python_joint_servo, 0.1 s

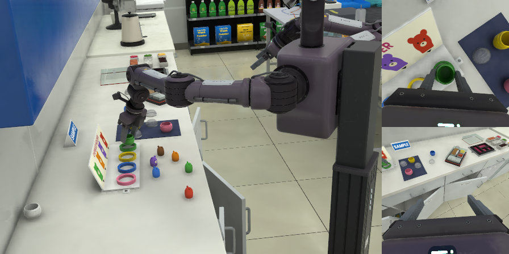R joints 83 122 -58 144 -55 6 -72, 404 -371 1108, 75 8 -66, 21 -97 11, 110. L joints 90 19 -93 50 -69 -8 -63, 713 157 917, 36 -2 -93, -6 -100 0, 48. Torso joints 698. Base. Camera -407 1484 1664, 49 -78 -39, -86 -51 -6
right.servo_j([1.440, 2.136, -1.005, 2.509, -0.966, 0.096, -1.263])
right.gripper.move(0.110)
left.servo_j([1.569, 0.331, -1.626, 0.881, -1.202, -0.143, -1.093])
left.gripper.move(0.048)
torso.move(0.698)
base.move(0.000, 0.000, 0.000)

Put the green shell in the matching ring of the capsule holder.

left.servo_j([1.567, 0.341, -1.626, 0.892, -1.200, -0.145, -1.094])
left.gripper.move(0.043)
